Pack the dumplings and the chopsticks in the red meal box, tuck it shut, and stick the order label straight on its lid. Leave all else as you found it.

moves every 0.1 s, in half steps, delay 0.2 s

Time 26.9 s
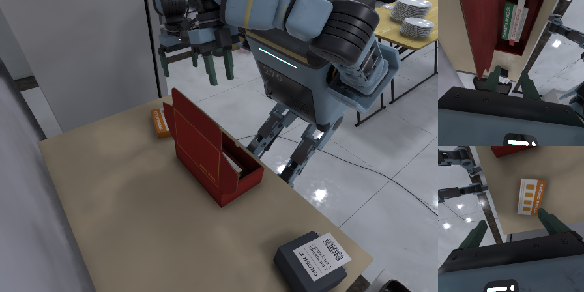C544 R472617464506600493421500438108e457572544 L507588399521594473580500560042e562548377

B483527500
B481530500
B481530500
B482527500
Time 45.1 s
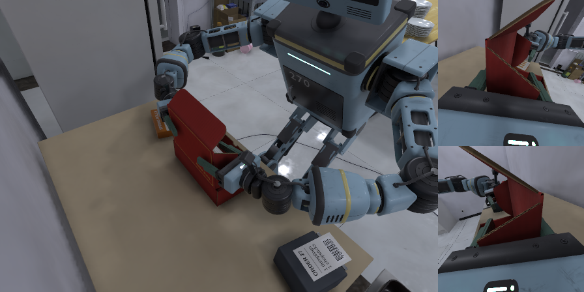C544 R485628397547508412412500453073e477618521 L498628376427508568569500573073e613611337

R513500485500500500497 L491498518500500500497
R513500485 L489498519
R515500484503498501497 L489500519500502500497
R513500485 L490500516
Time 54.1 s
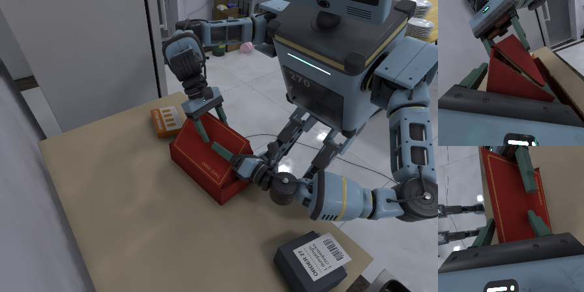C544 R505634399540586469427509432062e477597493 L508637391427497568551564558094e623631341

L540502463
L550502452
L555502448
L553500448
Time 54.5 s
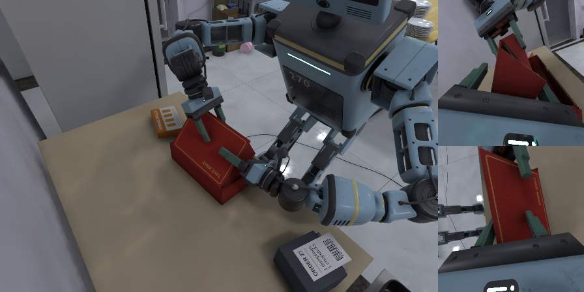C544 R505634399540586469427509432062e477597493 L516638383426497568551564558094e632630340

L550492450
L539488460503500501500
L525488473
L513492485500500500500e511484495
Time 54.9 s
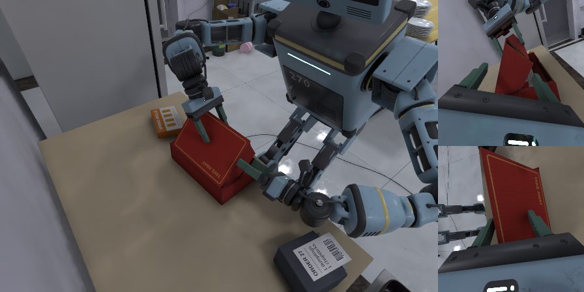C544 R505634399541586470427510432070e477597493 L527636373426497567551563558094e643626339

hold
hold
hold
hold
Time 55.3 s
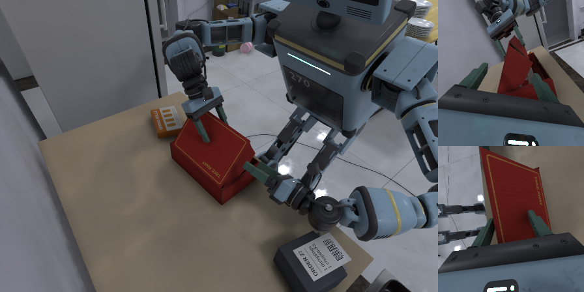C544 R505634399541586470427511432070e477597493 L529635371426497567551564558094e644624338

R500506500497500504500
R504510503493500508500
R508518507488502512500
R510522511485500516500
R512526512484500518500
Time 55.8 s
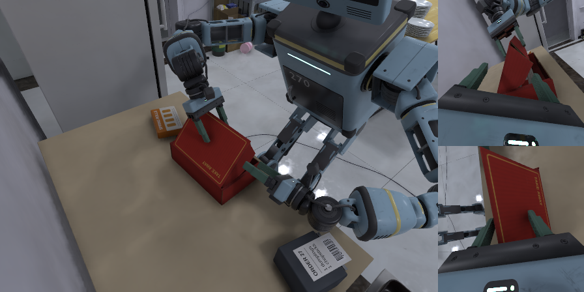C544 R506635400538586467427506432070e476598496 L528635371426497567551563558094e644624338

R512528512483500521500
R510528511483500519500
R509528509484500518500
R509528509484500518500
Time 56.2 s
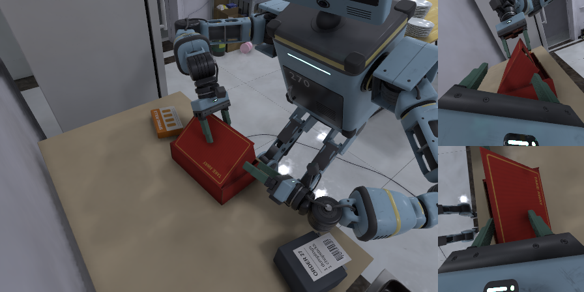C544 R508640402525586455427486433071e475600503 L528635371426497567551563558094e644624338

R508528507484500518500e499508521
R510526506488500512500e500508513
R513522505
R521514501507500492500
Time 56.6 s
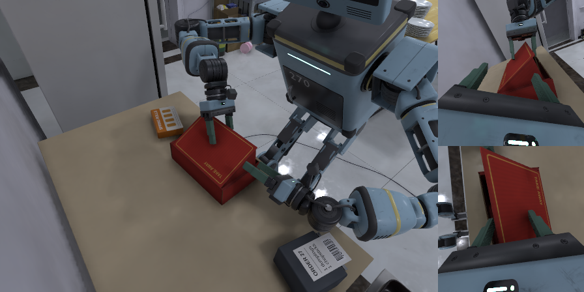C544 R510645404513582444431467436071e475601507 L528635371426497567551564558094e644624338

R523506498518498483500
R519500498524498476500
R512500501527500472500
R509498505526500470500
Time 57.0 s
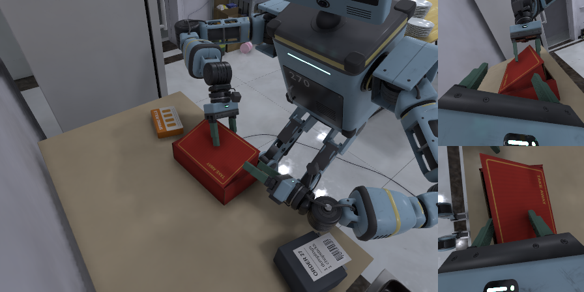C544 R513647404519584449429476434071e475601504 L528635371426497567551563558094e644624338

R509500505526500470500
R511502506527500472500
R511504506525498473500
R512512507518498478500
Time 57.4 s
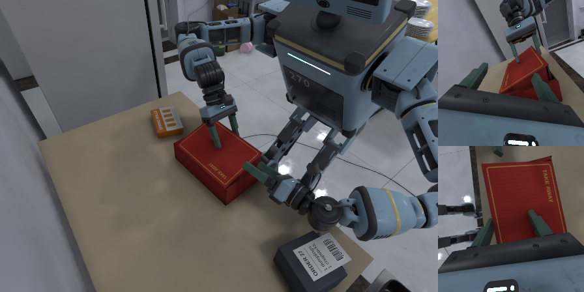C544 R514645404535586464426501432072e476602499 L528635371426497567551563558094e644624338

R510522506512500488500
R509530505504500498500
R506528504497500504500e499504507
R506522504495498504500
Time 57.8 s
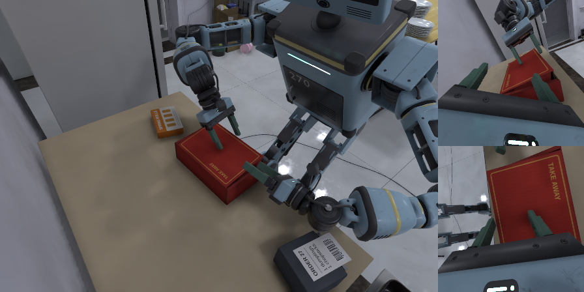C544 R516648405544586472427515433070e476604497 L528635371426497567551563558094e644624338

R504516503497498504500
hold
hold
hold
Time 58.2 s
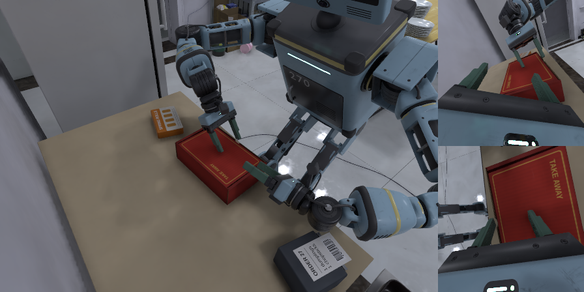C544 R516651406540586468427509432070e476604499 L529635371426497567551564558094e644624338

R503500501 L507494497495500503460
R503490501 L519484493487500506460
R503472501 L537474485477498507460
R502458499 L552470475467494509463
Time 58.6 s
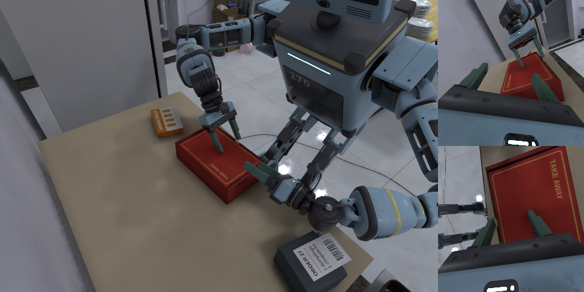C544 R516650406540586469427509432070e476604499 L530634371426498568550566557084e646623338

R500462500 L569474459457484507500
R500474500 L580488445452474505500
R500486500 L587504431451462499500
L590522424455452493500
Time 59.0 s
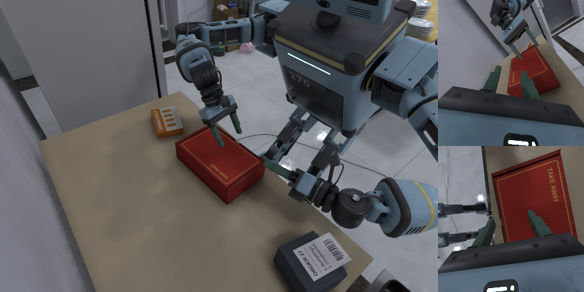C544 R517643406541586470427511432070e476600498 L542629364420512559542582540040e665610339

R500500500 L594528418458444491500
L596532417462442489500
L600534416465440486500
L599532418468442484500
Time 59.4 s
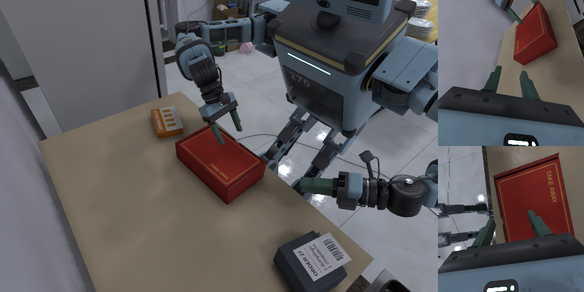C544 R517642406541586470427511432070e476600498 L563633347407530519534591525040e688591351

L589528427472448487500
L572522442478458491500e535494541
L549516459486470493500
L529510477491482495500
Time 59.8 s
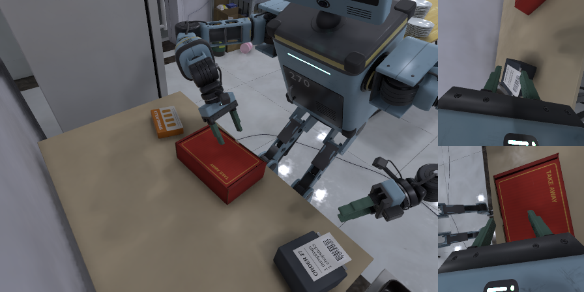C544 R517642406541586470427511432070e476600498 L583639331412539473535592518040e700587364

L513504490495492498500
hold
hold
L500502500
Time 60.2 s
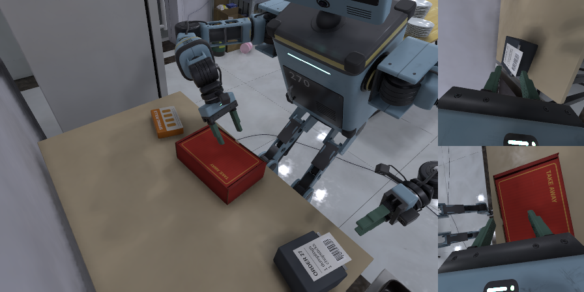C544 R517642406541586470427511432070e476600498 L589641327417539460535592517040e701586366

hold
L497500499
L483500497
L469500495
L463500496
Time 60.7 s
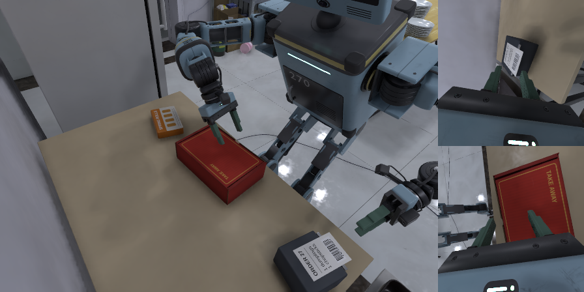C544 R517642406541586470427511432070e476600498 L587641326417539460535592517040e700587364

L466500494
L480500496500498500500
hold
hold
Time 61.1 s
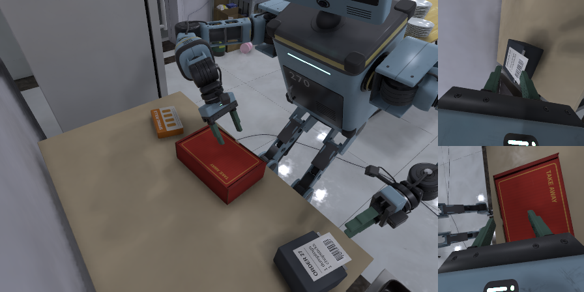C544 R517642406541586470427511432070e476600498 L581641325417539460535592517040e695588358

hold
L494506496499500503500
L488516493498500505500
L480528490495500509500
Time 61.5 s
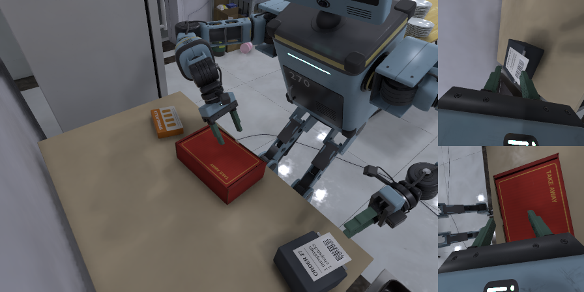C544 R517642406541586470427511432070e476600498 L580642325417538460534592517040e695589358

L473536486493500512500
L468538484493500512500
L465538481496500511500
L452544474498502505500
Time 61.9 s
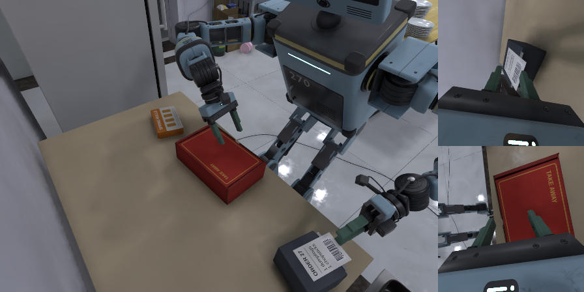C544 R517641406541586470427510432070e476600498 L577646323414528458526596512037e691595354

L443548467
L491510491 B500500500
L494510492504498498500 B500500500
B500500501
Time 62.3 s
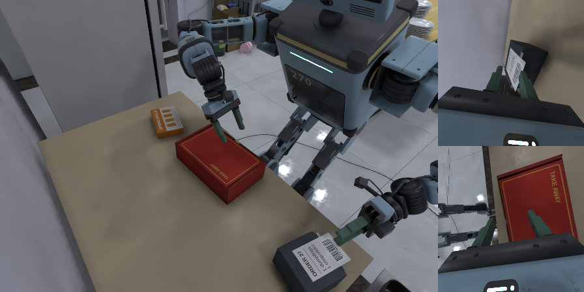C544 R518641407541586469427510432070e476600498 L577646323413525458523597510036e690596353

L491510491502498499500
hold
L495510494
hold
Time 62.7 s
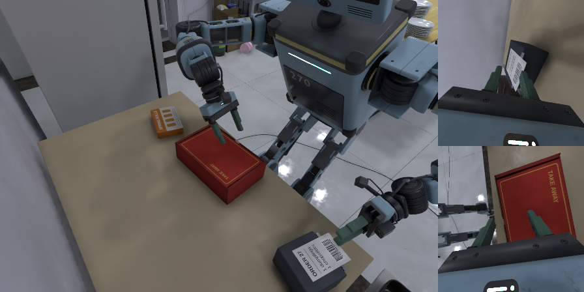C544 R517642406541586470427511432070e476600498 L576646323413526458523597511038e691595354

L495508494499500498497
L497508495
L500504496
L508508494
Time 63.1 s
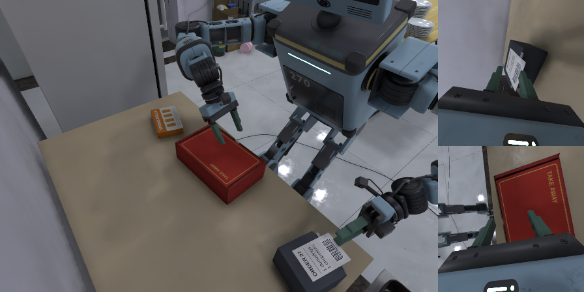C544 R517642406541586470428511432070e476600498 L576646323413526458523597511035e691596354

L518512496501498497500
L526516494
L531518494
L528518494
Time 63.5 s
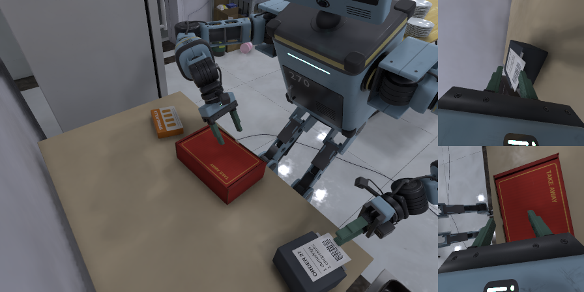C544 R516642406541586470427511432070e476600498 L577647323412524458522597511034e691595354

L517518490
L503520483
L497524479
L493528477
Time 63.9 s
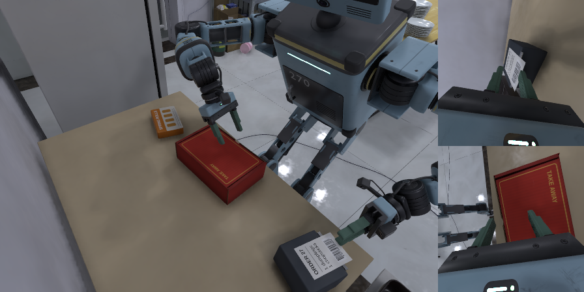C544 R517642406541586470428510432070e476600498 L577647323412523459521597510032e691596354

L488530475
L488530475
hold
hold
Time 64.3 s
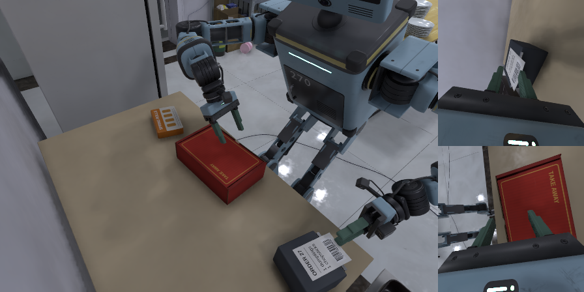C544 R518641407541586470428510432070e476600498 L577647323412525459522597511032e691596353

L490524478
L491518482
L494510487
L497504493
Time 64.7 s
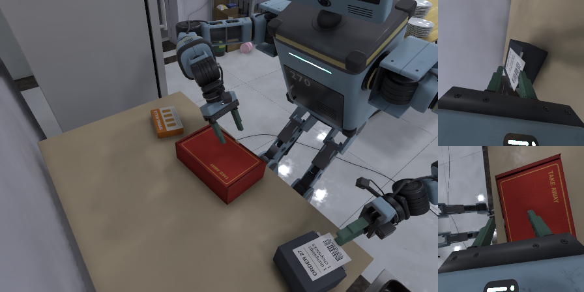C544 R517642406541586470428510432070e476600498 L577647323413526459523597511033e691596353

L501502497
L504502500
L507502501
hold
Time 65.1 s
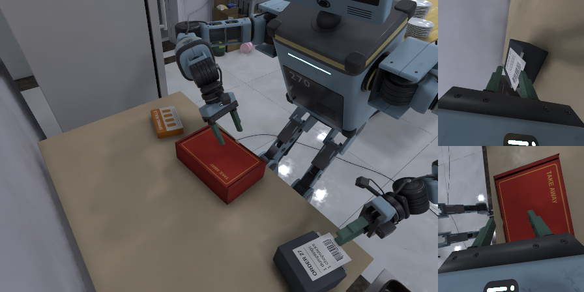C544 R517642406541586470428511432070e476600498 L577646323413526458524596511035e691595354

L507504501
hold
hold
hold
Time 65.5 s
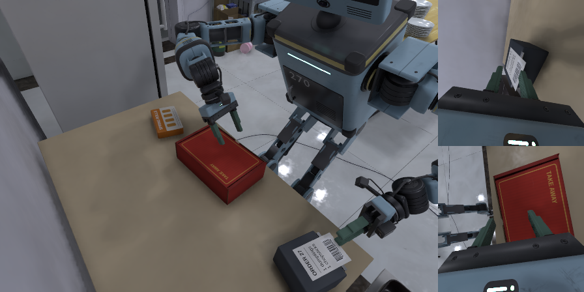C544 R517642406541586470428511432070e476600498 L577646323413526458523597511035e691595354

hold
L512502503501490497500
L515504504501482497500
L515506504501480497500
L512504503501482497500
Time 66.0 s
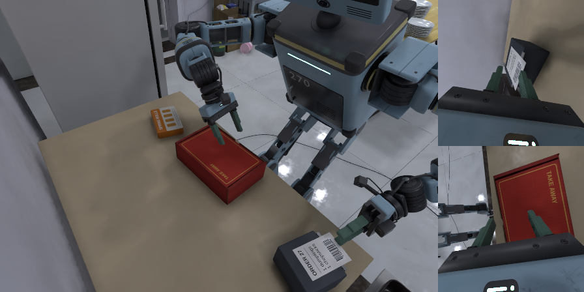C544 R517642406541586470428511432070e476600498 L577646323416525453522597512035e691595353

L504504500501488497500
hold
L500502500500508500500
L500500500500520500500
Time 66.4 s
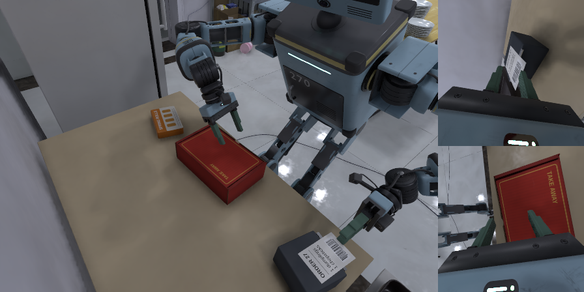C544 R517642406541586470428511432070e476600498 L579647323421526445522596514035e690596353

L501500502502528499500
L501502502502532499500
L501504502502530499500
Re500498500 L501504502499524498500e516516515
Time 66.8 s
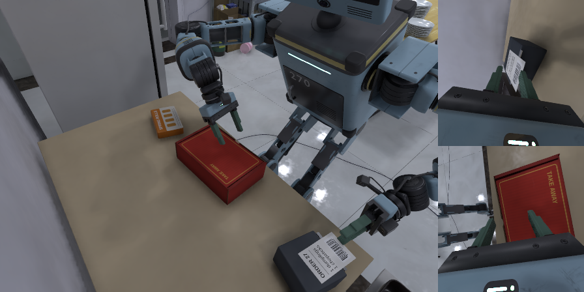C544 R517642406541586470428511432070e476600498 L579646324412526461523597511035e693594356

L503504501499514498500
hold
L502500499500494500500
L503498501500484500500
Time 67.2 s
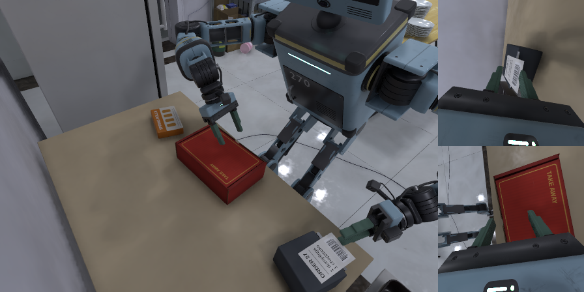C544 R517642406541586470428511432070e476600498 L579647324408526471525597508035e695597357

L503500501500480500500
L503502501501480497500
L504502500501486497500
hold
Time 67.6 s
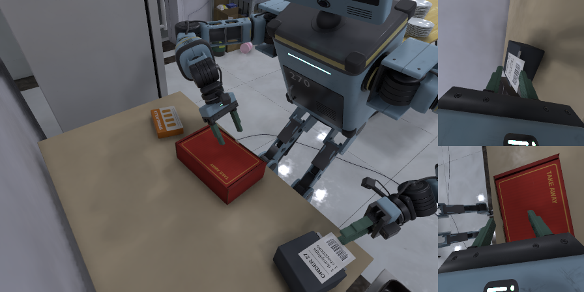C544 R517642406541586470428511432070e476600498 L579647324412526460524597511035e694595356

hold
hold
L502504499503498492500
L500506496508498483500
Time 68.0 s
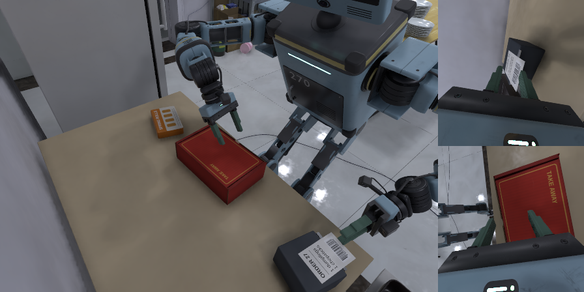C544 R517642406541586470428511432070e476600498 L580647324413526458524596512035e693595356

L499504494510498480500
L499502494509498478500e488476493
L496502497511500477500
L495504498513500476500
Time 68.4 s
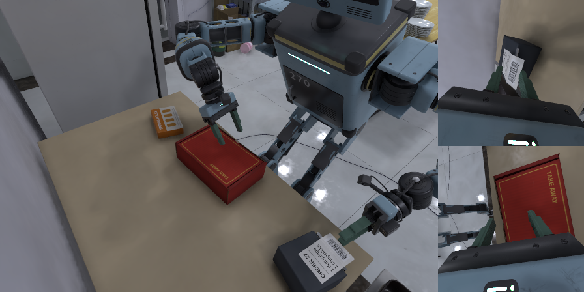C544 R517642406541586470428511432070e476600498 L579648323419541459537591518036e692591355

L496502497513500476500e478476486
L496504497512500474500
L496504497513500472500e476486482
L495502498515498471500
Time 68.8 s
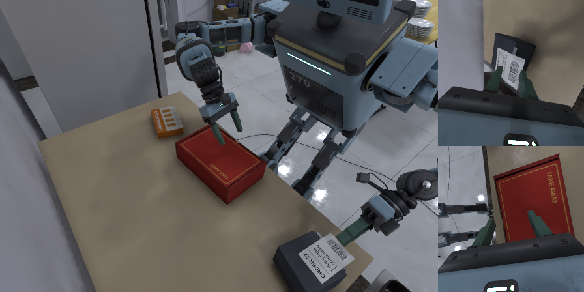C544 R517642406541586470428511432070e476600498 L579649322428560464554580526036e688587352

L495504498516498468500
L495506498516500468500
L496506500516502468500
L496506500516502468500
